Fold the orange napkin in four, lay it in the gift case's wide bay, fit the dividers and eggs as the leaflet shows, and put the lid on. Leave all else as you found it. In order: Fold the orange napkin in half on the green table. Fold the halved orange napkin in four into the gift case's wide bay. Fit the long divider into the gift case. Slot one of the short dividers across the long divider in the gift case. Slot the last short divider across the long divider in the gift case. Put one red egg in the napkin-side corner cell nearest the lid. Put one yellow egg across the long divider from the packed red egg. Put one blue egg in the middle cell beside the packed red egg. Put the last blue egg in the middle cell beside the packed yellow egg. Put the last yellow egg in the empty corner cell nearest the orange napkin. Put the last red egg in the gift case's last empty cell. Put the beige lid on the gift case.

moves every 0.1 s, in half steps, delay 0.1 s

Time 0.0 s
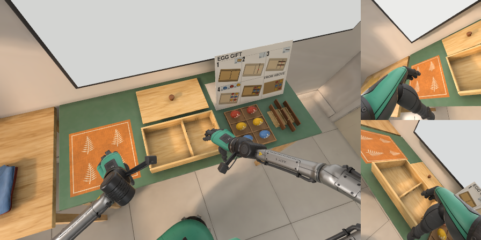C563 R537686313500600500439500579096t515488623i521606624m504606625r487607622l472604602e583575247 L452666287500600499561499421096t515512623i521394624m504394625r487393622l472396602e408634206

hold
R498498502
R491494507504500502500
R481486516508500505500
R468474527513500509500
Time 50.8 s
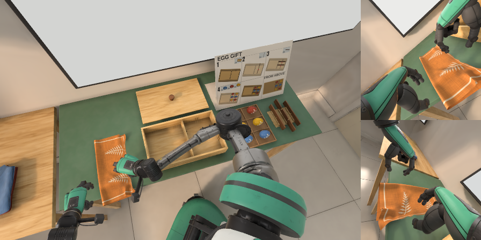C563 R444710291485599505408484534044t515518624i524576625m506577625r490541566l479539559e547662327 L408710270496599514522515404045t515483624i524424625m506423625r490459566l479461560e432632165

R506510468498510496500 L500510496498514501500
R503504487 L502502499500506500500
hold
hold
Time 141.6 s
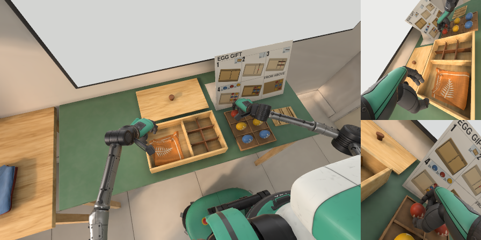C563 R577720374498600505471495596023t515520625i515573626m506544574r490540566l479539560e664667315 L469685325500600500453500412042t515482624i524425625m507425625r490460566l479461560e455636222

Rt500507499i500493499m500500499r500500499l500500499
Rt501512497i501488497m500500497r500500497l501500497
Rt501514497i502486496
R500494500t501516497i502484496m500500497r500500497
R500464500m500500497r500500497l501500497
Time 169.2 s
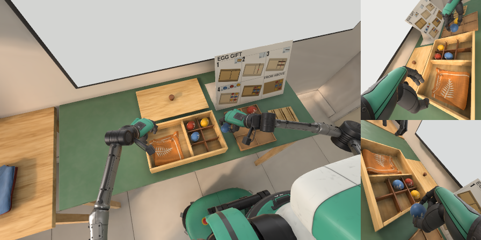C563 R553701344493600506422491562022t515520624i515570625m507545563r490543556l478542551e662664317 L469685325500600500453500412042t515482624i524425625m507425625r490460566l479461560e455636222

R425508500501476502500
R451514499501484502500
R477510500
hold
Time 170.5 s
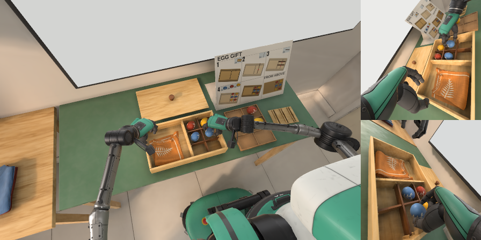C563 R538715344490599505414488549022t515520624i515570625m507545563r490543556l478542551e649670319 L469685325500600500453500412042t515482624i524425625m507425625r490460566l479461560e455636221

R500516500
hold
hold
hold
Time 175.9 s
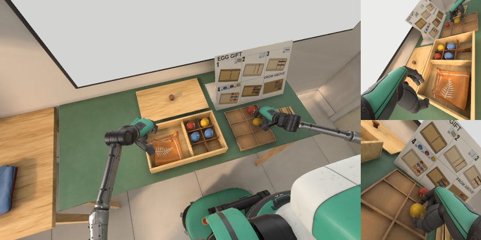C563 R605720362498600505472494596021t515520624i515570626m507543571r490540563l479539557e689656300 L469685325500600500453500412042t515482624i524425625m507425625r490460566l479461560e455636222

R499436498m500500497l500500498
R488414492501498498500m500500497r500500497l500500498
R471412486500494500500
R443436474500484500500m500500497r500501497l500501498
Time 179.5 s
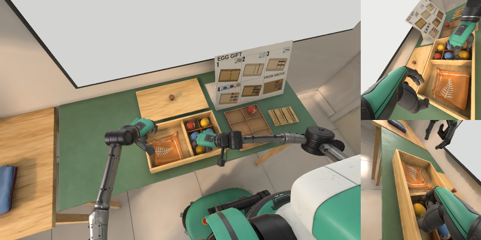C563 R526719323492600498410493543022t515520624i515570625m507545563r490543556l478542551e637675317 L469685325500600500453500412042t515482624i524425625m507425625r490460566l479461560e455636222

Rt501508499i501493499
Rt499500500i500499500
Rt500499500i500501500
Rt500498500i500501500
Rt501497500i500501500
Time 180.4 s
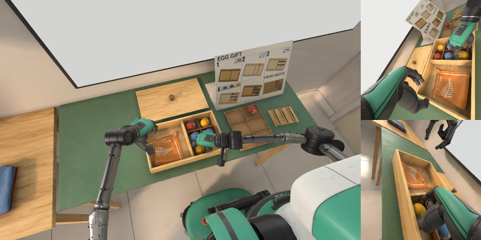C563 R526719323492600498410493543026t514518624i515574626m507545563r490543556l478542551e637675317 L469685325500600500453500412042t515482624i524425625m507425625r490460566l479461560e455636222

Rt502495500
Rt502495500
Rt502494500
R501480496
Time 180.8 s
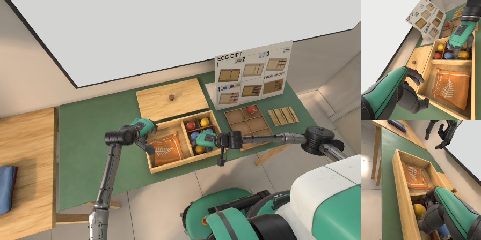C563 R526719323492600498410493543027t514517624i515574626m507545563r490543556l478542551e637675317 L469685325500600500453500412042t515482624i524425625m507425625r490460566l479461560e455636222

R501448496t503494500
R513426506500504500500t503492500i500505500m500499503r500499502l500499502
R532428521500510500500t503494500m500499506r500499504l500499503
R555448540501518498500t499501500r501497505l501498506e544474512
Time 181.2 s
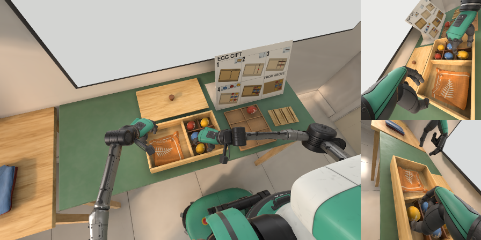C563 R528708324492600499411493545035t517510624i515576626m507545564r490542557l478541551e638672319 L469685325500600500453500412042t515482624i524425625m507425625r490460566l479461560e455636222

R576476556501524498500t498505500m499500506r500499506l501499504e561478504
R585492567501528498500m499500506e572484495
R589500568501530498500r500500504l500500502e572486489
R589498568501530498500r500500502
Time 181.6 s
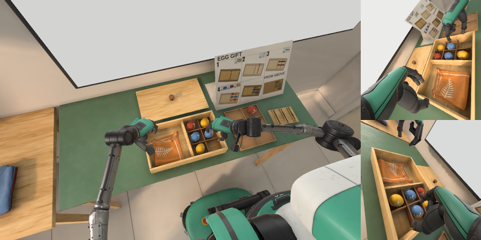C563 R546703339493600501422494562033t515514624i515579626m506544573r490540563l478540556e654667319 L469685325500600500453500412042t515482624i524425625m507425625r490460566l479461560e455636222

R590498566501530498500r500500502l500500502
R590498566501528496500r500500502
R589500568501528496500
R587500568501530498500l501499501
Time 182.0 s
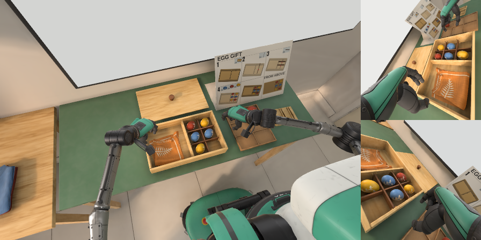C563 R563703352494600503435494576032t515514624i515579626m506544574r490540566l478540558e664664316 L469685325500600500453500412042t515482624i524425625m507425625r490460566l479461560e455636221

R587500568501530498500
R589498568501528498500e542472485
R589498568501528498500e539472486
R590500566501530498500e531478486
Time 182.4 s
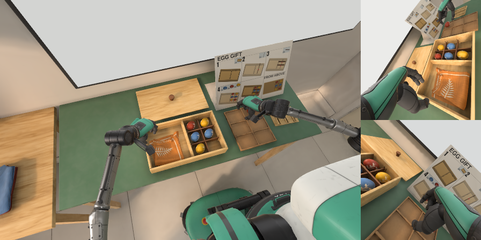C563 R582703367496600504453495588032t515514624i515579626m506544574r490540566l479539559e674660312 L469684325500600500453500412042t515482624i524425625m507425625r490460566l479461560e455636221

R588506566501532498500e525486486
R570516555502524499500
R541538532502512499500
R517538513501504498500
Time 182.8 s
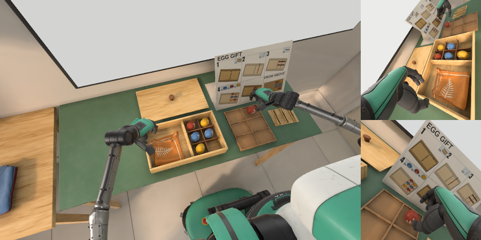C563 R598705379498600505470494595032t515514624i515579626m506544574r490540566l479539559e680656310 L469685325500600500453500412042t515482624i524425625m507425625r490460566l479461560e455636222

R505520504501502498500
hold
hold
hold
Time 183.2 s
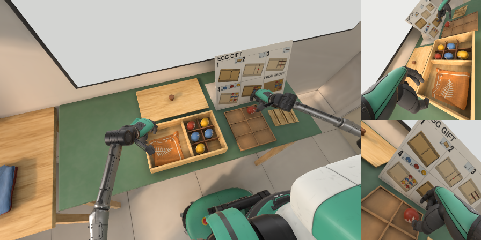C563 R599709380499600505472494596032t515514624i515579626m506544574r490540566l479539559e680658309 L469685325500600500453500412042t515482624i524425625m507425625r490460566l479461560e455636222

hold
R500524500
R502546499
R501552498
R500542500
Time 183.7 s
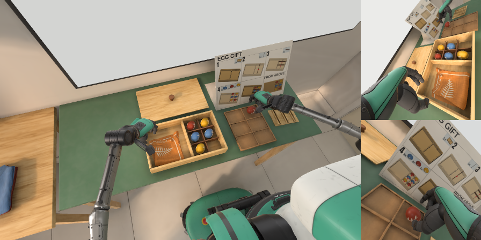C563 R599716380499600505472495596032t515514624i515579626m506544574r490540566l479539559e679660308 L469685325500600500453500412042t515482624i524425625m507425625r490460566l479461560e455636222

R500526500
hold
hold
Rt500503500i500497500
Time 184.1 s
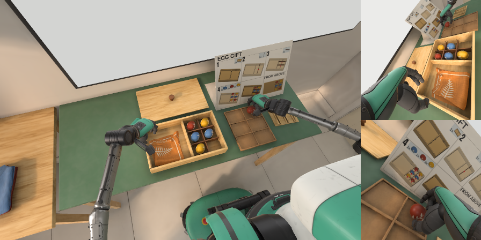C563 R599720380499600505472494596032t515514624i515579626m506544574r490540566l479539559e678661308 L469685325500600500453500412042t515482624i524425625m507425625r490460566l479461560e455636222

Rt500505500i500495500
Ri500495500
Rt500504500i500494500
Rt500504500i500494500
Rt500504500i500494500
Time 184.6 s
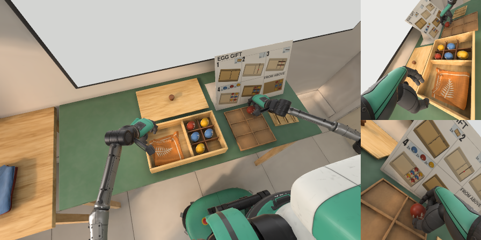C563 R599720380499600505472494596025t515519624i515573626m506544574r490540566l479539559e678661308 L469685325500600500453500412042t515482624i524425625m507425625r490460566l479461560e455636222

Rt500499500i500498500
Rt500505499i500494498r500500499
Rt501511498i501488497m500500497r500500497l500500498
Rt501516497i501486496
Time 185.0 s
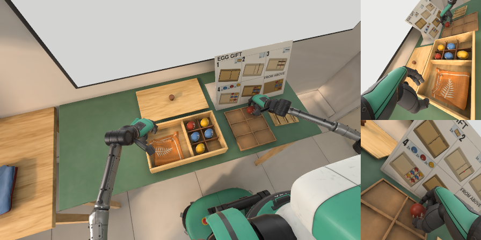C563 R599720380499600505472494596024t515519624i515571626m506544574r490540566l479539559e678661308 L469685325500600500453500412042t515482624i524425625m507425625r490460566l479461560e455636222

R500494500i502487497m500500497r500500497l501500497
R500466500i502486497m500500497r500500497
R499434498m500500497r500500497l501501498
R491414489498496501500m500500497r500500497l500500498e509468511
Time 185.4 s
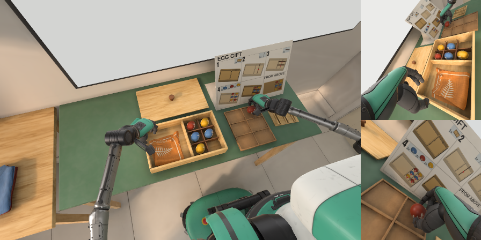C563 R599718380499600505472495596022t515520624i515570625m506544570r490540563l479539556e679661308 L469685325500600500453500412042t515482624i524425625m507425625r490460566l479461560e455636222

R477412477498492501500m500500497r500500497l500500498e505470512
R453438458497482503500e497484510
R435468443496472505500m501500497r500501497l500501498
R425490432494468507500
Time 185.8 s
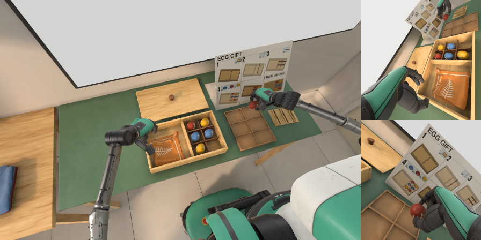C563 R594701375497600504465495594022t515520624i515570625m506544566r490540559l479539554e680655310 L469684325500600500453500412042t515482624i524425625m507425625r490460566l479461560e455636222

R422496429494466507500m500500497l500501498
R420500428496466507500
R420502428496468507500m500501499r499501499l500501499
R420502428494468507500
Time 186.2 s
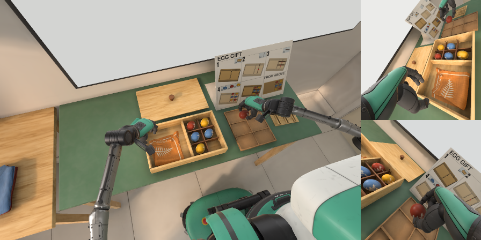C563 R575700358491600499441496581022t515520624i515570625m506544563r490541557l479541552e674660312 L469685325500600500453500412042t515482624i524425625m507425625r490460566l479461560e455636222

R420500428494468507500e464516519
R420500428496468507500r500501499e459514520
R422500431496468507500
R422500431496468507500
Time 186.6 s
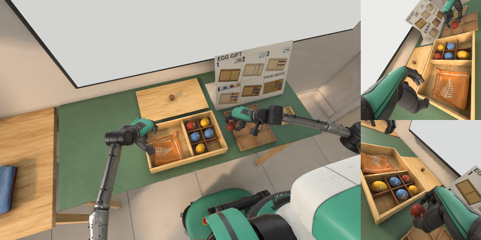C563 R560701344488599493426496567022t515520624i515570625m507545563r490542557l478541551e668662315 L469685325500600500453500412042t515482624i524425625m507425625r490460566l479461560e455636222

R425502432496470507500
R440506446496476505500
R458512464497484503500
R480510482
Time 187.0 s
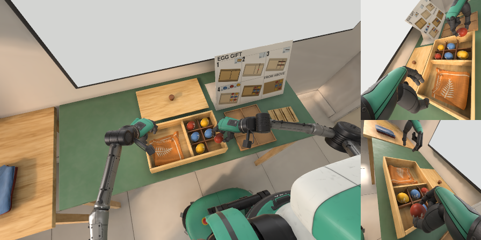C563 R545701330486598487414494550022t515520624i515570625m507545563r490542556l478541551e657667318 L469685325500600500453500412042t515482624i524425625m507425625r490460566l479461560e455636222

R495504495499498502500
hold
hold
hold
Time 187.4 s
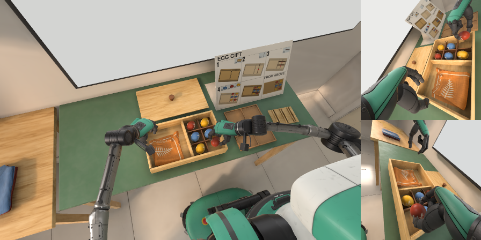C563 R542703327486598486412494547022t515520624i515570625m507545563r490542556l478541551e655668318 L469685325500600500453500412042t515482624i524425625m507425625r490460566l479461560e455636222

R501526496
R502552494500498500500
R501560496
R501550498
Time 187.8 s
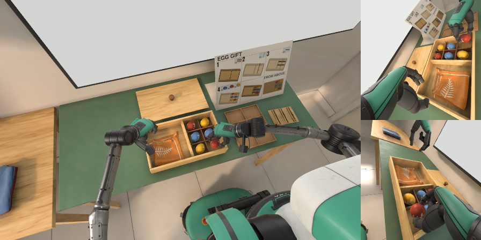C563 R542708327486598486412494546022t515520624i515570625m507545563r490542556l478541551e656670316 L469685325500600500453500412042t515482624i524425625m507425625r490460566l479461560e455636222

R500540500
R501530498
R501516498t504514498r500501500
hold
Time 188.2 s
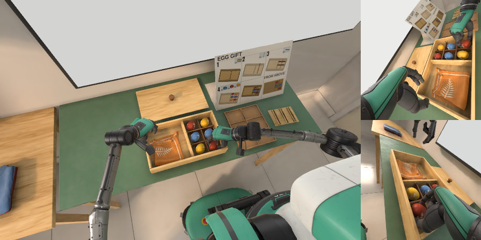C563 R542718327486598486411494546022t513521624i515570625m507545563r490542556l478541551e656673314 L469685325500600500453500412042t515482624i524425625m507425625r490460566l479461560e455636222

hold
hold
Rt502507499i501493499
Rt499500500i500499500
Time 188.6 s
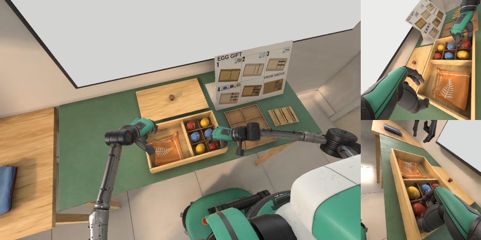C563 R543718327486598486411494546022t514521624i515570625m507545563r490543556l478541551e656673314 L469685325500600500453500412042t515482624i524425625m507425625r490460566l479461560e455636222

Rt500499500i500501500
Rt500498500i500501500
Rt501497500i500502500
Rt501496500i500502500
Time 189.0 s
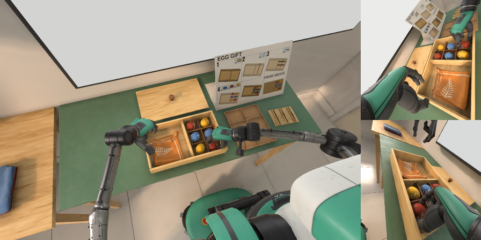C563 R542718327486598486411494546024t513520624i515573626m507545563r490543556l478541551e656673314 L469685325500600500453500412042t515482624i524425625m507425625r490460566l479461560e455636222

Rt501495500i500502500
hold
Rt502494500
Rt502494500
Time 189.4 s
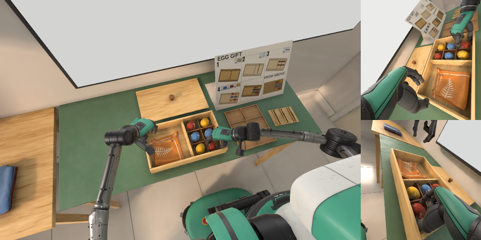C563 R542718327486598486411494546026t513519624i515574626m507545563r490543556l478541551e656673314 L469685325500600500453500412042t515482624i524425625m507425625r490460566l479461560e455636222

Rt502493500i500502500
hold
Ri500502499
Rt503494499
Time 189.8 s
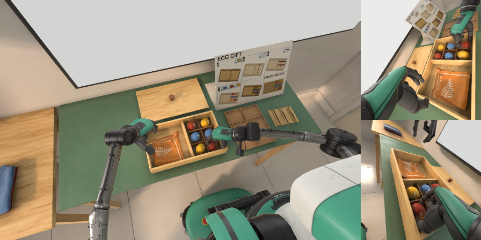C563 R542718327486598486411494546028t513516624i515574626m507545563r490543556l478541551e656673314 L469685325500600500453500412042t515482624i524425625m507425625r490460566l479461560e455636222

R501482496t503494500 L506502516500496500500
R501450496e502480515 L515508550502488501500
R504422499t503493500i500505500m500499505r500500503l500499503 L526514580504480499500
R513408506501502498500t503496500i500504501m500498507r500500504 L530518595504476499500
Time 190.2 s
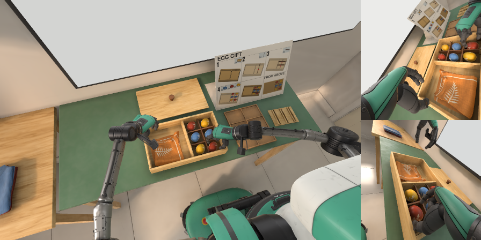C563 R543709327485598486411493546035t516511624i515577625m507545564r490543557l478541552e656670316 L471686335501600500460501408042t515482624i524425625m507425625r490460566l479461560e455641230

R534420520504502495500t500502500i500503501m500498508r500499503l501497504 L532520602504476499500
R562450538507500491500t499505500m499500506r500498506l501499505 L533520605504476501500
R581476551509500490500m499501504 L533520605506474502500
R588484556509502490500 L533518605506474502500e538522587
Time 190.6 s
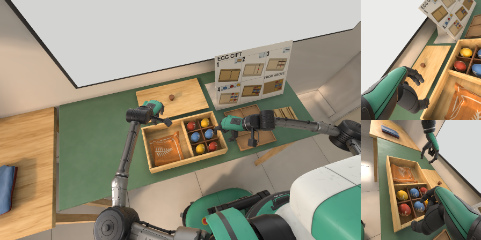C563 R552698333490599490412495547034t516513624i515580626m506543572r490541562l479539557e661664318 L477690354501600502475502403042t515482624i524425625m507425625r490460566l479461560e458649244

R588484556509502490500m500500502r500500502l500500502 L531518604506474502500e544516589
R587484553510500488500 L531516604506474502500e552514589
R580486549509500490500r500499501 L531520604506474500500e561512587
R565488541507502491500 L531518604506474500500e569504588
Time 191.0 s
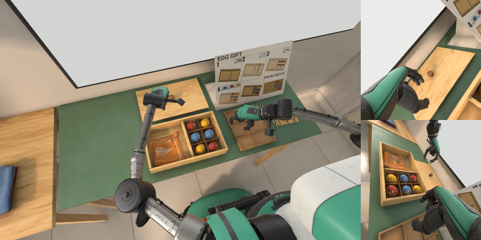C563 R573694346497600498412499547032t515514624i515580626m506543574r490541565l479539559e677654313 L484695379501600505496505400042t515482624i524425625m507425625r490460566l479461560e471653269

R544492529504502493500 L529528597506476502500e577500583
R520498512 L526546588506476502500
L519556565506482502500
R498500499500500500500 L509560534
